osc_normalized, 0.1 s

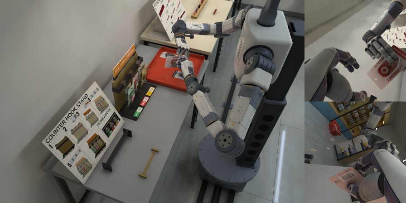R 424 -106 211, 17 58 -80, -61 70 37, 12, tips 16 34 124, 23 61 125, 6 61 124, -10 43 56, -22 42 50. L 422 29 280, 66 -59 -47, 11 70 -71, 50, tips 15 -15 125, 24 -79 125, 6 -79 125, -10 -40 66, -22 -39 60. Base. Camera 343 1162 1182, 14 -68 -72, -98 -19 0

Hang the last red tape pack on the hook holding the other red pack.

[0.024, 0.094, 0.028, 0.114, -0.062, 0.124, 1.00, 0.000, 0.000, 0.000, 0.000, 0.000, 0.000, 0.000, 0.000, 0.000, 0.000, 0.000, 0.000, 0.000, 0.000, 0.000, 0.003, -0.002, 0.000, 0.000, 0.000, 0.000, -0.04, 0.000, 0.000, 0.000, 0.000, 0.000, 0.000, 0.000, 0.000, 0.000, 0.000, 0.000, 0.000, 0.000, 0.000, 0.000, 0.000, 0.000, 0.000]
